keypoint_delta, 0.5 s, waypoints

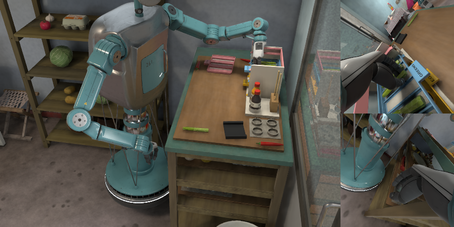R -125 1197 1250, 0 100 0, 42 0 91, 19, tips 15 30 124, 24 64 125, 6 64 126. L 434 907 1615, 13 99 -3, 21 0 98, 14, tips 15 -32 124, 24 -60 125, 6 -60 126. Base. Camera 1836, -2 59 81, 100 3 0

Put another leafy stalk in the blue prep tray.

R500500500501500504497500496t500500500i500500500m500499500 L500499500502501509499501492t500505500i500495500m500496500 B500500500
